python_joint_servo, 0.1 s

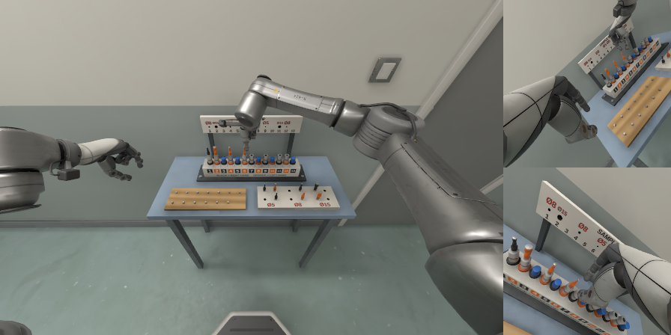R joints 83 31 -66 79 -128 78 -115, 715 23 174, 2 0 -100, 100 1 2, 10, tips 16 32 134, 17 69 136, 7 47 80, -11 43 71. L joints 43 112 -60 142 41 -26 64, 507 363 230, 19 -7 -98, -92 33 -21, 18, tips 15 -27 134, 17 -75 136, 7 -47 80, -11 -44 71. Torso joints 723. Base. Head 0 43. Camera 138 4 594, 72 0 -69, 0 -100 0
right.servo_j([1.450, 0.541, -1.145, 1.380, -2.236, 1.362, -2.002])
right.gripper.move(0.010)
right.move_thumb(0.016, 0.032, 0.134)
right.move_index(0.017, 0.069, 0.136)
right.move_middle(0.007, 0.047, 0.080)
right.move_ring(-0.011, 0.043, 0.071)
left.servo_j([0.744, 1.956, -1.054, 2.484, 0.712, -0.459, 1.119])
left.gripper.move(0.018)
left.move_thumb(0.015, -0.027, 0.134)
left.move_index(0.017, -0.075, 0.136)
left.move_middle(0.007, -0.047, 0.080)
left.move_ring(-0.011, -0.044, 0.071)
torso.move(0.723)
base.move(0.000, 0.000, 0.000)
head.move(0.000, 0.758)

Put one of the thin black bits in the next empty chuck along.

right.servo_j([1.382, 0.619, -1.145, 1.564, -2.272, 1.402, -1.924])
right.gripper.move(0.009)
right.move_thumb(0.015, 0.032, 0.134)
right.move_index(0.016, 0.068, 0.135)
right.move_ring(-0.011, 0.044, 0.071)
left.servo_j([0.742, 1.952, -1.057, 2.483, 0.702, -0.460, 1.125])
left.move_index(0.017, -0.074, 0.136)
torso.move(0.725)
head.move(-0.001, 0.756)
